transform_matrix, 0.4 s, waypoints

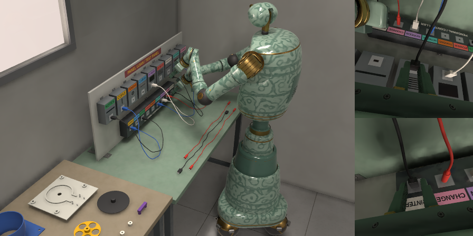R 616 -59 98, 64 -1 -77, 0 100 -1, 28. L 563 81 280, 64 0 -77, 0 100 0, 17. Base. Camera -443 2050 1290, 38 -77 -51, -90 -44 0
right matrix: -0.771 0.004 0.637 0.616 -0.001 1.000 -0.008 -0.059 -0.637 -0.007 -0.771 0.098; gripper: 0.028
left matrix: -0.765 -0.001 0.644 0.563 -0.001 1.000 0.001 0.081 -0.644 0.000 -0.765 0.280; gripper: 0.017
base: 0.000 0.000 0.000

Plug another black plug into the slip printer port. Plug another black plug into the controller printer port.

right matrix: -0.771 0.006 0.637 0.567 -0.001 1.000 -0.011 -0.057 -0.637 -0.009 -0.771 0.119
left matrix: -0.765 -0.001 0.644 0.563 -0.001 1.000 0.001 0.081 -0.644 0.000 -0.765 0.281; gripper: 0.000
